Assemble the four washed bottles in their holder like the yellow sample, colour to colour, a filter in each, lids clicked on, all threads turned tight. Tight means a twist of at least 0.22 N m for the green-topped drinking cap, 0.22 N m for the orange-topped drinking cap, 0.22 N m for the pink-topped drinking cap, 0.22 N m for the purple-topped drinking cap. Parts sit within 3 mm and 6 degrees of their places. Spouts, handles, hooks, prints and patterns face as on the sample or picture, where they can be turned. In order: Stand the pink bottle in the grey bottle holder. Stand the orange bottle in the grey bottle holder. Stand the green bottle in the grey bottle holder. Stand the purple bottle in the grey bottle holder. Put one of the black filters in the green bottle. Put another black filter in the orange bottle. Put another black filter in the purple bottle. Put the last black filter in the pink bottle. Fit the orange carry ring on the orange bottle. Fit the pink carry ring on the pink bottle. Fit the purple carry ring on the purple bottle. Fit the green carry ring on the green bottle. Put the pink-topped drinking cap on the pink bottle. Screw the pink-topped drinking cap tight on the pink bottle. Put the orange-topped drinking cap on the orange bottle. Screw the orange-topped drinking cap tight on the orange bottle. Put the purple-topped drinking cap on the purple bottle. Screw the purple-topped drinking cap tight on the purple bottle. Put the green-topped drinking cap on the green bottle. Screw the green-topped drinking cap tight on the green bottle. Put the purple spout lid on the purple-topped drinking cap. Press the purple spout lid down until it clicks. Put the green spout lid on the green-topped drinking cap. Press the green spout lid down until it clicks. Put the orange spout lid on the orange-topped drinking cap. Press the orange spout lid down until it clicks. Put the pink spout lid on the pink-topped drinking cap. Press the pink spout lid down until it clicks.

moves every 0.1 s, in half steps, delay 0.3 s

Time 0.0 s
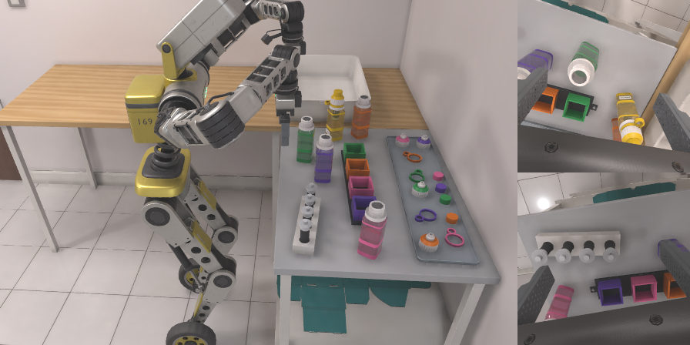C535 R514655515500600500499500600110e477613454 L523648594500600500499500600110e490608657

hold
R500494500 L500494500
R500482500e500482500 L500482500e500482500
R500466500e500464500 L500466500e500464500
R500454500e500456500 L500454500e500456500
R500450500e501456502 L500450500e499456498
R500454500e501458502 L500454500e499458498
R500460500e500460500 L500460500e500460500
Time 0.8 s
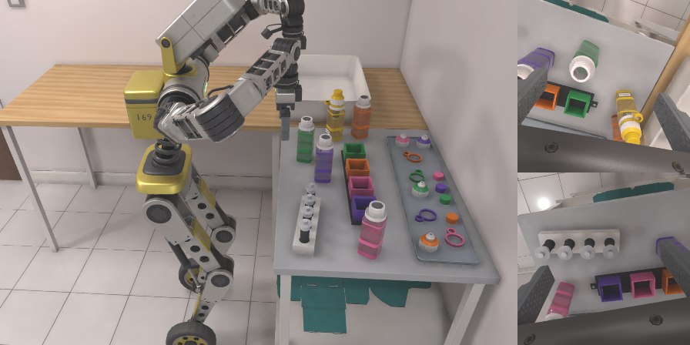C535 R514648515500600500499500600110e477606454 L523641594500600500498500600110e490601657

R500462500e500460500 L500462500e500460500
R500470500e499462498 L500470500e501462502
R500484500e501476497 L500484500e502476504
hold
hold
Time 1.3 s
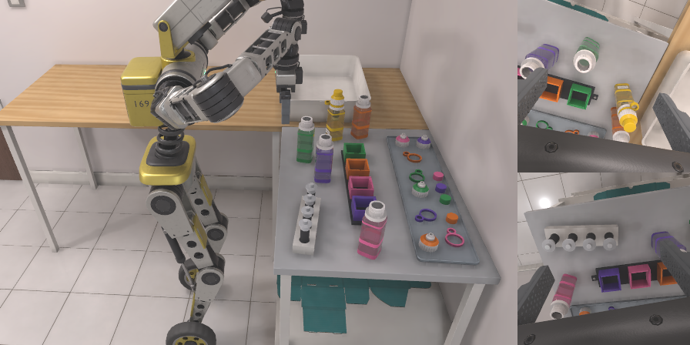C535 R514637515500600500499500600110e477595454 L523630594500600500499500600110e490590657

L500500500
hold
hold
B500500496
B501500489
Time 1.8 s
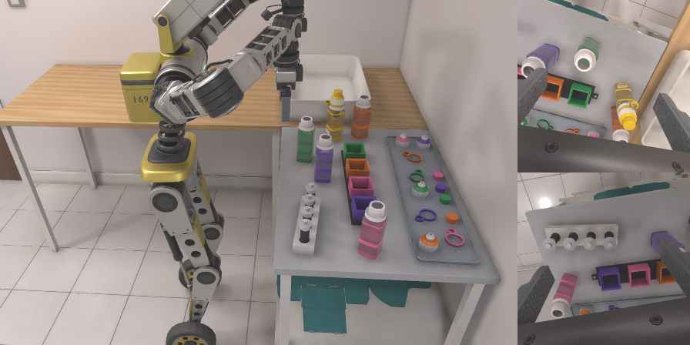C535 R514636515500600500499500600110e477594454 L523630594500600500499500600110e491589657

B502500479
R499500498 B503500469
L501500497 B504500460
B504500452
B505500445
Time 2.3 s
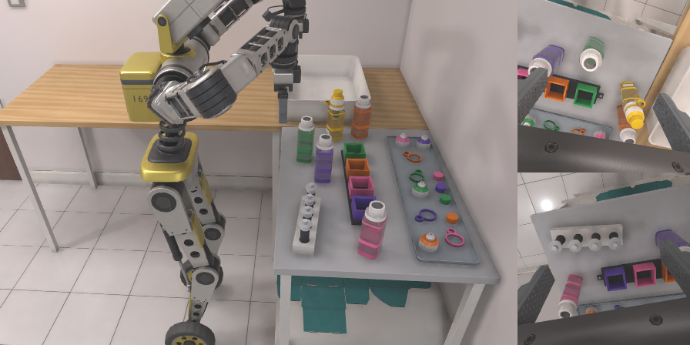C535 R512636510500600500505500600110e471594451 L525630588500600500504500600110e497589653

R499500498 B506499439
B506499433
B506500428
L499498498 B507500424
B507500421
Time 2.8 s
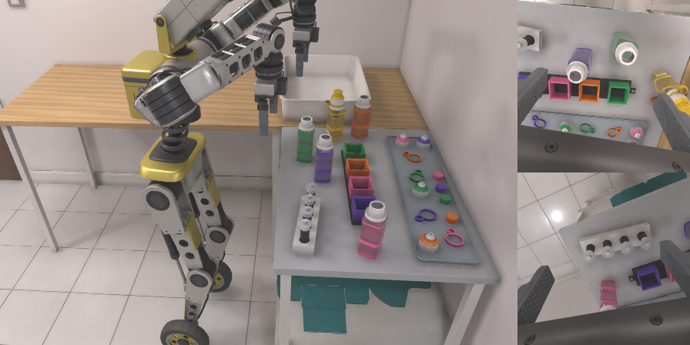C535 R501636492500600500526500597110e448594444 L531630566500600500526500597110e517589635

B507499420
B508499420
B508499421
R500500500 B507500423
B506500426
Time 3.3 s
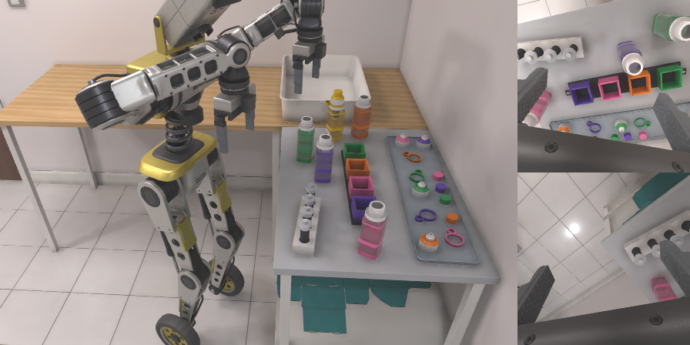C535 R479636473500600500554500584110e415594442 L530630534500600500553500585110e538589604

B506500430
B506499436
B505499443
B505500450
R501500502 L499500503 B504500457
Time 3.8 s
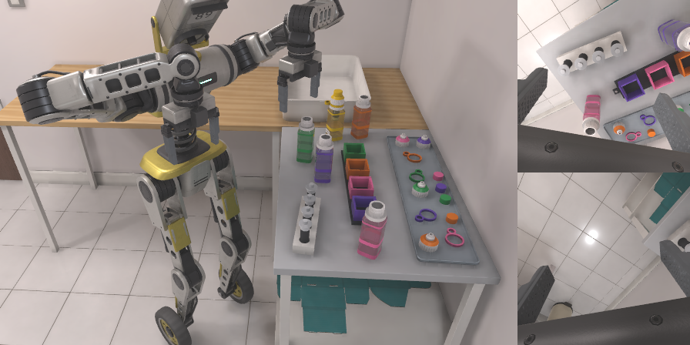C535 R456636461500600500575500567110e386594449 L521630506500600500575500567110e548589572

B503500466
B502500475
L501500502 B501500485
R503498501 L504500503 B501500493
B500500488
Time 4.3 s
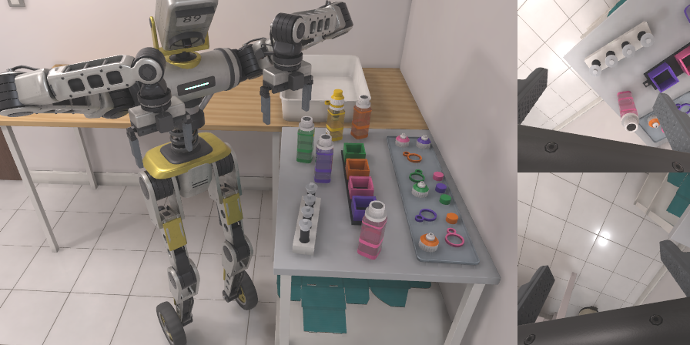C535 R442636458500600500584500555110e371594457 L513630493500600500584500555110e550589554

B500500473
L496500497 B500500459
B500500456
B500500465
B500500483
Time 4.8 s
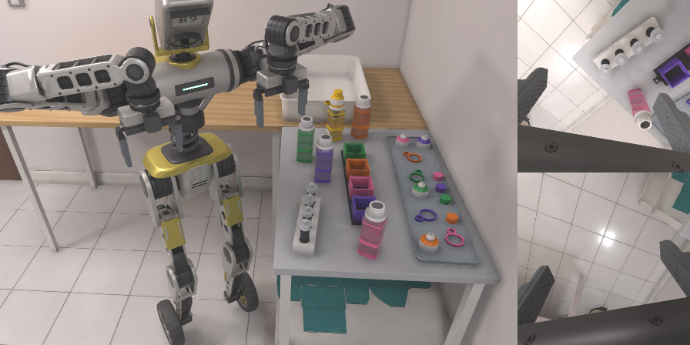C535 R434636458500600500588500547110e363594462 L508630487500600500588500548110e549589544

L504500503
hold
hold
hold
L526506494500494500462
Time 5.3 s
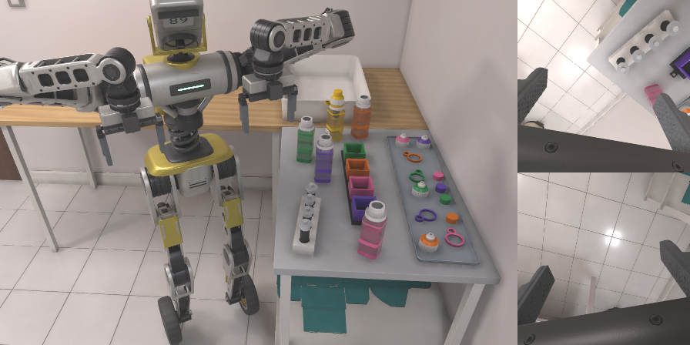C535 R427636458500600500591500542110e357594467 L503630482500600500591500542110e548589537

L558514488500486500500
L581528484500480500500
L590542480500478500500
L592554479500478500500
L591560481500478500500e524530518
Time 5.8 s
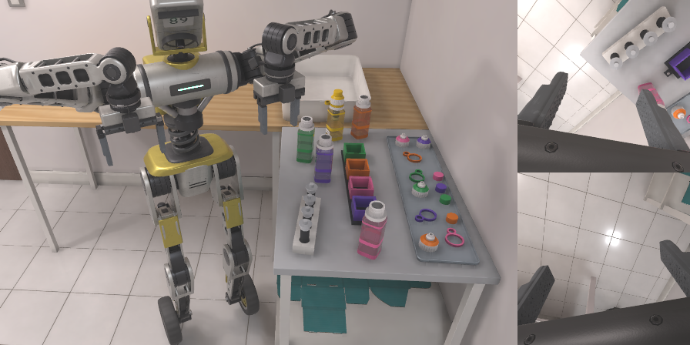C535 R427636458500600500591500542110e357594467 L514633480500600500587500550072e552593540

L589562482500478500500
L588564481499480498500
L586568481499480498500
L584568482500480500500
L584568482500480500500
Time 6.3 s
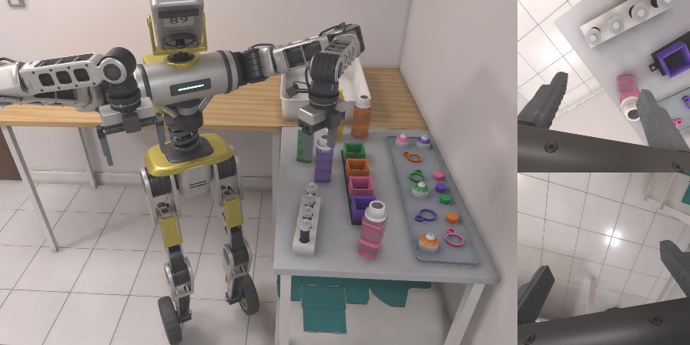C535 R427636458500600500591500542110e357594467 L539649475500600500575500567072e558602544

L584568480499478498500
L584566480499478498500
L580562482499480498500
L567552486499484498500
L550536490500490500500
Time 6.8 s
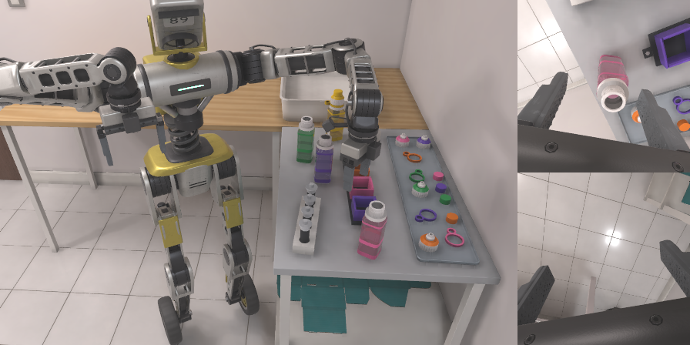C535 R427636458500600500591500542110e357594467 L562668470500600500560500580072e560612542

L525518493500494500500
L507504497
hold
hold
L498526501500502500500
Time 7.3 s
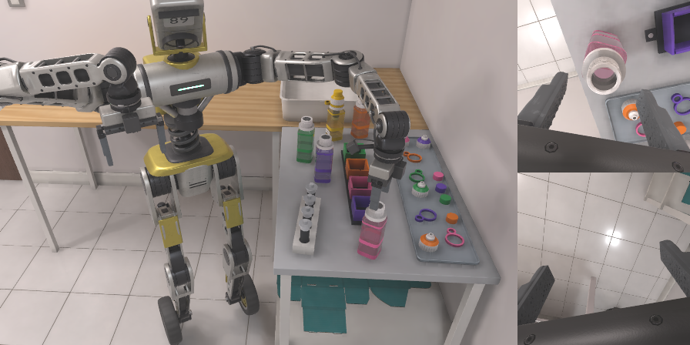C535 R427636458500600500591500542110e357594467 L573677467500600501552500585072e559617538

L498554501500504500500
L499576503500504500500e501524497
L498580501
L498568501
L500548500
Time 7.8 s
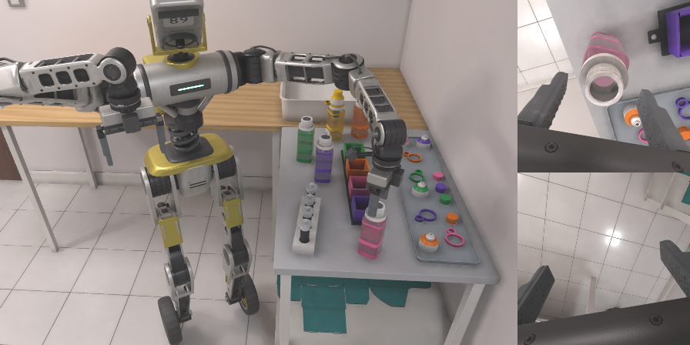C535 R427636458500600500591500542110e357594467 L573686468500600500554500584072e560620538

L500524500
hold
hold
L500500500500502500478
hold
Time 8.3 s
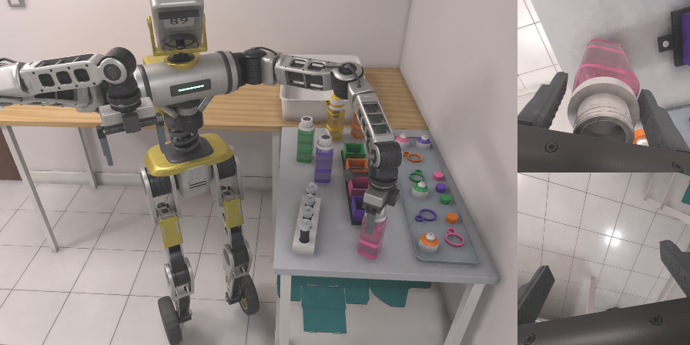C535 R427636458500600500591500542110e357594467 L573697468500600500554500584072e559625536

hold
hold
L500500500500500500492
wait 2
L500472504500498500500
L502446513500496500500
L504436542500490500500
L506442574500484500500
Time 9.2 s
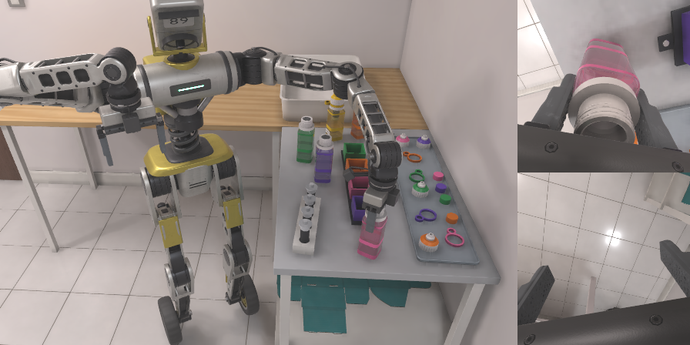C535 R427636458500600500591500542110e357594467 L573697468500600500555500584056e560624537

L509456598500478500500
L508468607500476500500
L510480610501476502500
L510486610501476502500
L509494613501474502500
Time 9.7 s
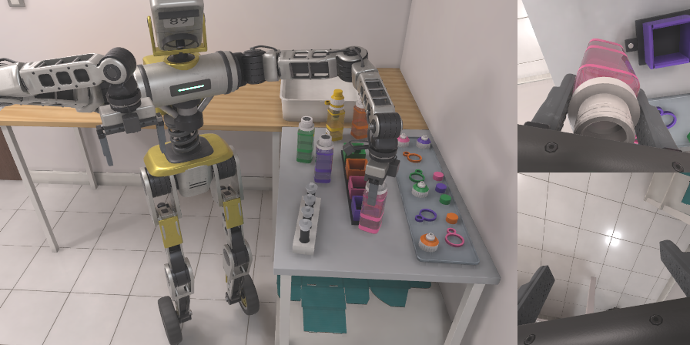C535 R427636458500600500591500542110e357594467 L575683485501600500542500591056e566618560

L509498613500474500500
L510502610502474499500
L510506606503476501500
L508508587501480502500
L506506564500486500500
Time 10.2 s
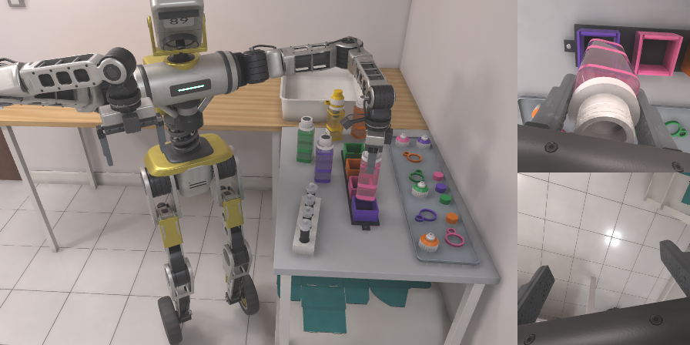C535 R427636458500600500591500542110e357594467 L577680516500600499520501598056e565625590

L503504534
hold
hold
hold
L498508501500498500500
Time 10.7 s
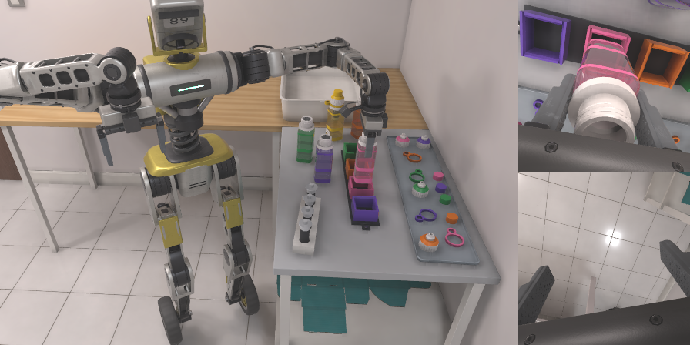C535 R427636458500600500591500542110e357594467 L579682533500600500507500600056e560630603

L498522501
L498540501
L499552498
L500550500
L500540500
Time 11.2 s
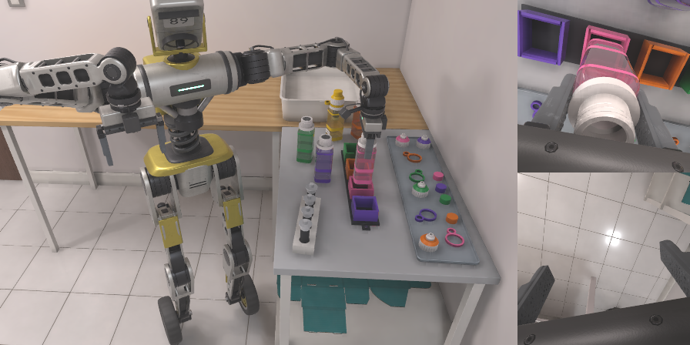C535 R427636458500600500591500542110e357594467 L578685533500600500506500600056e560630603

L500524500
hold
hold
L500500500500500500516
hold
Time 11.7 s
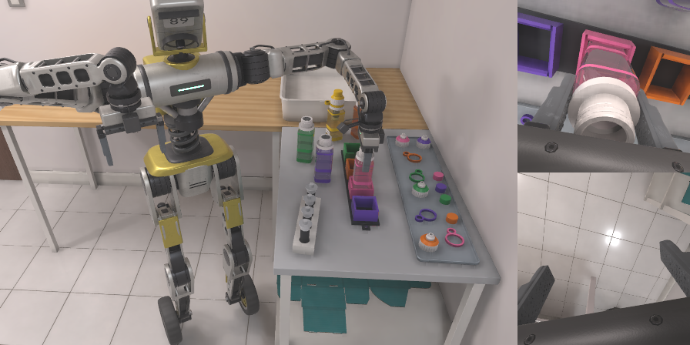C535 R427636458500600500591500542110e357594467 L578695533500600500506500600056e561630602

hold
hold
hold
hold
hold
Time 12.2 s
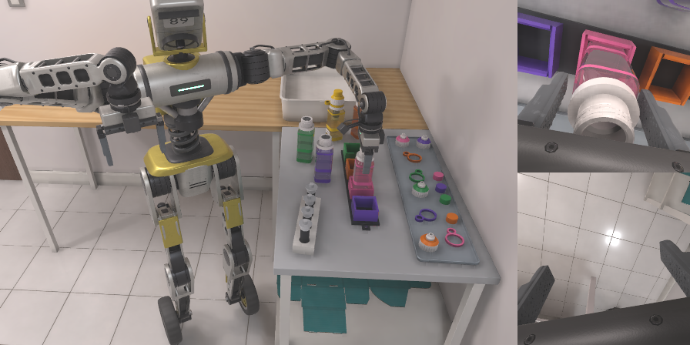C535 R427636458500600500591500542110e357594467 L578695533500600500506500600072e561630602

L500472500
L500442500
L498422501
L500416504
Re500498500 L505432529500496500500e489516519
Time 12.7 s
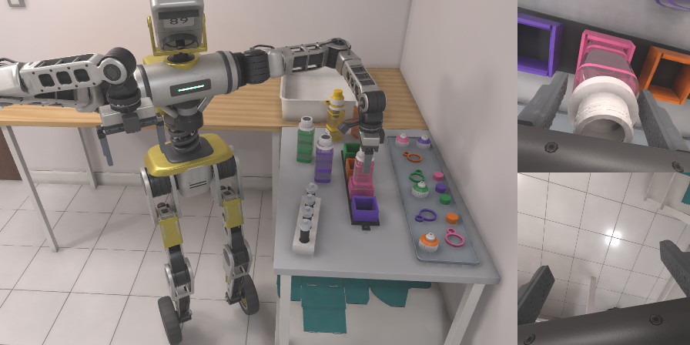C535 R427636458500600500591500542110e357594467 L579691533500600500506500600072e560630603

L510456559500492500500
L515478584500490500500
L517490598501488502500
L518496604501486502500e450516563
L519498606502484499500e448496562
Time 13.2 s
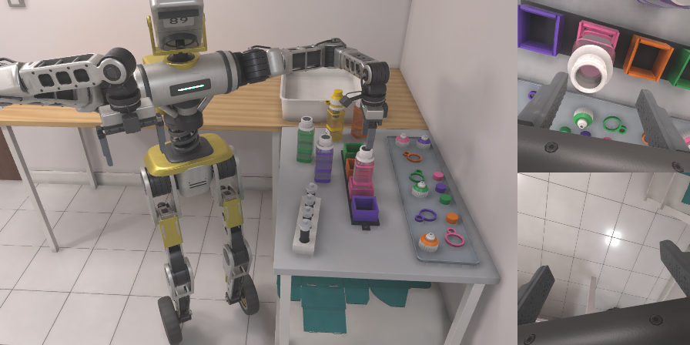C535 R427636458500600500591500542110e357594467 L580674542501600499502501600072e555635611

L519498606502486499500e445478561
L518500604500486500500e441466559
L519502606500486500500e441460552
L519502606502486499500e448468540
L518502604502486499500e455484530
